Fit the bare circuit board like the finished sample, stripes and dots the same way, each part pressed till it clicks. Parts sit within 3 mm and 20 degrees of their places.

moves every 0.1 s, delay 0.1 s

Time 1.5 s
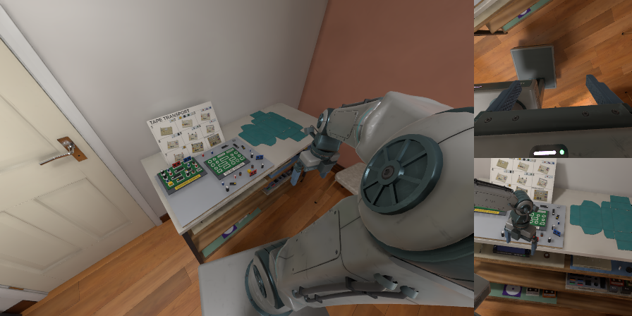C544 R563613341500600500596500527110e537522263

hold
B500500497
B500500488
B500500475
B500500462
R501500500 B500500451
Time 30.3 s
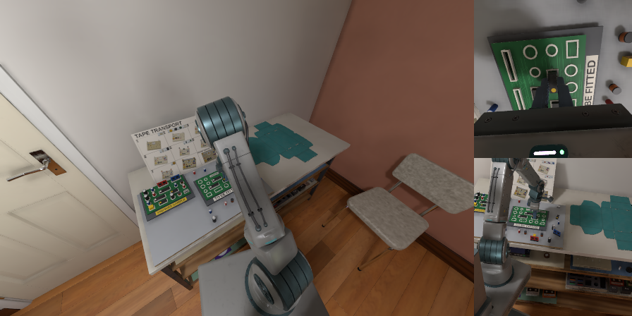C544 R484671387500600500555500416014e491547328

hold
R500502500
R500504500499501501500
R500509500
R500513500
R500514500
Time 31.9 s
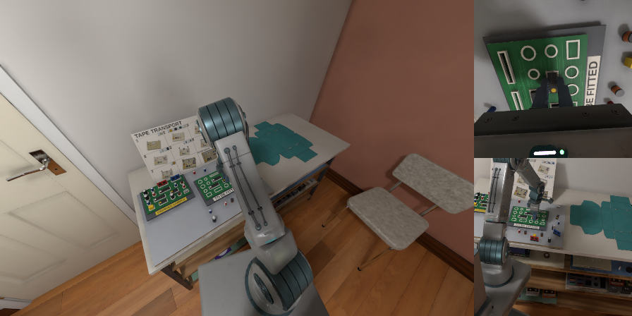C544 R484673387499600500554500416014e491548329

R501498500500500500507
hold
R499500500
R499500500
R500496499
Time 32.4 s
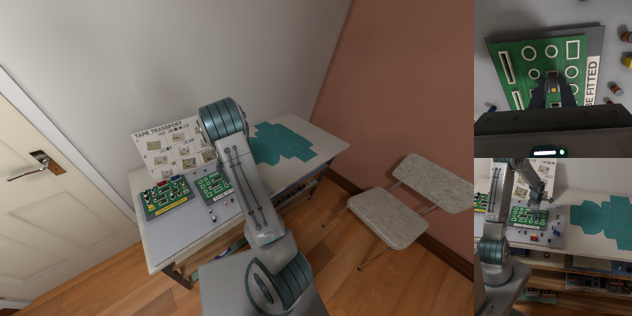C544 R484673387499600500554500416021e491548329

R500491501500498500500
R501487511500492500500
R503486525500483500511
R507490544500470500500
R509495558500459500500
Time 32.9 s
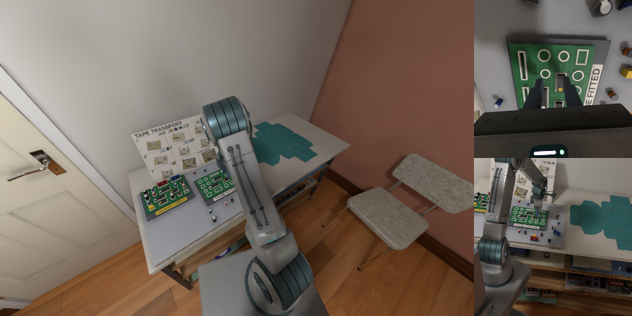C544 R485667397499600500573501432032e495549333

R509499565500454500500
R509500566501453500500
R509501565501453500500
R508502562501456500500
R506504547501466500500
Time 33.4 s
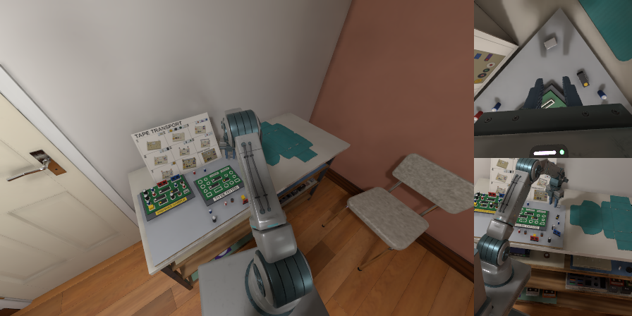C544 R489667428499600499600501501032e503565349

R503504531501478500500
R501502515501489500500
hold
R499500500
hold
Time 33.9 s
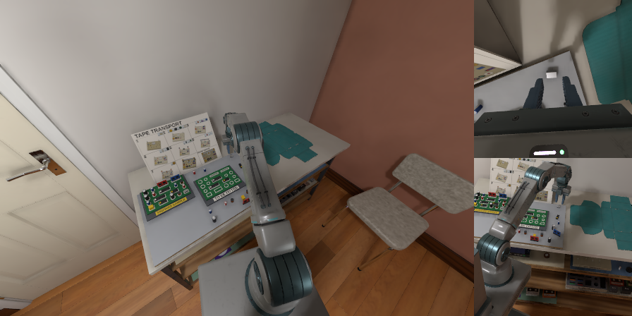C544 R490668439499600500596501529032e507579358

R499500500500500500500
hold
R500505500
R500515500500501500500
R499520500
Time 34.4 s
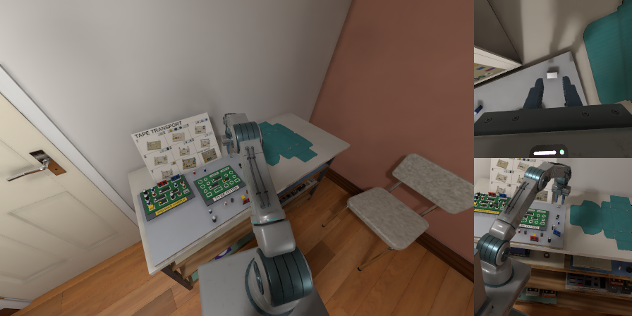C544 R490669439499600500596501529032e507579358

R499519500
R499513500
R500508500
R500504500500500500468
hold
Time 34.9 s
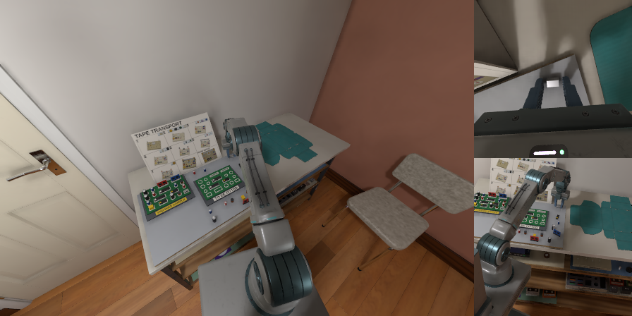C544 R490677439499600500596501528032e507583360

hold
R500500500
R500497500
R500492500
R502486493500499500500
R504482481500497500500
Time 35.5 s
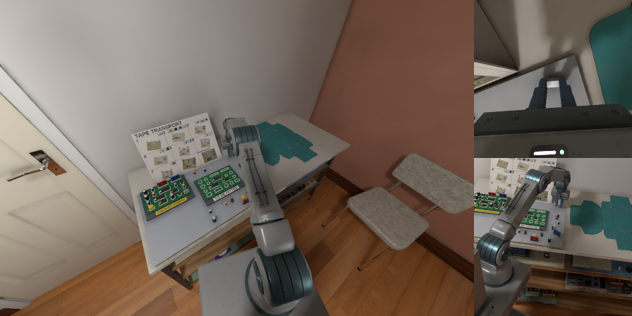C544 R490676439499600500596501528020e507583360

R506482465500495500500
R509488448500492500500
R511495436500490500500
R512499431499489500500
R512501432499489500500
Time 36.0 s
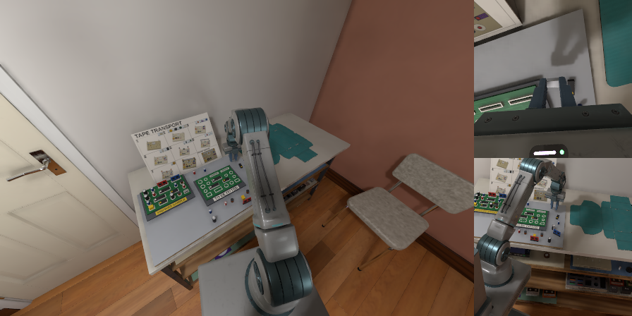C544 R494669415499600501591501541020e511555344

R512501434499489500500
R510502445499491499500
R506503462499494499500
R503504480
R502504493499499500500
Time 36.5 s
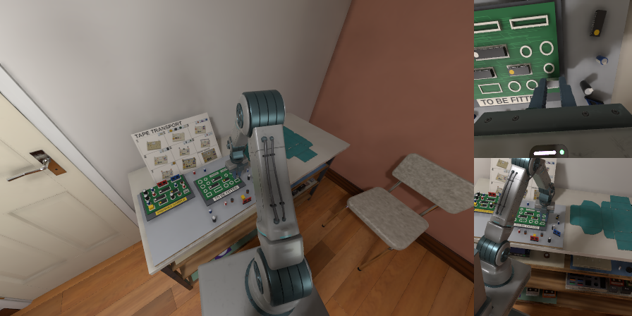C544 R499670388500600500584500555020e514543333

hold
hold
hold
hold
R499502500
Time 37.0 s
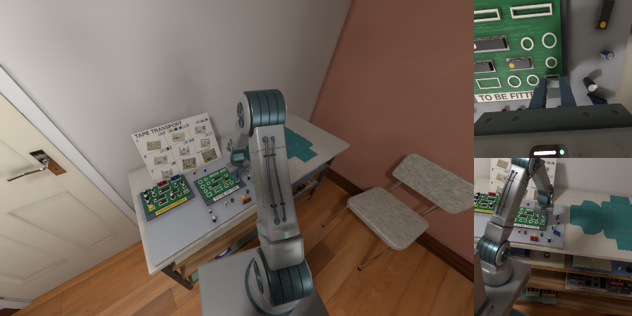C544 R499671387500600500584500555020e514544333

R499505500500500501500
R499509500
R500512500
R500514500
R500518500
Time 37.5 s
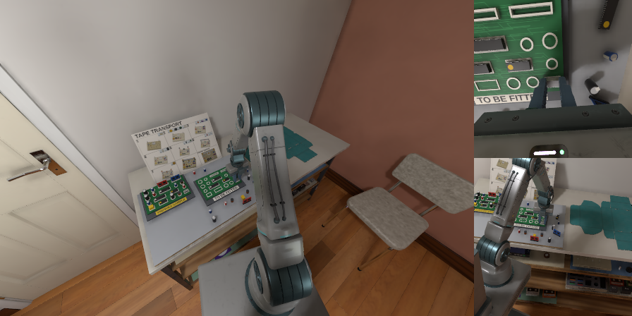C544 R499673388499600500584501555020e513545335

R500519500500500500500
hold
hold
R500508500
R500500500
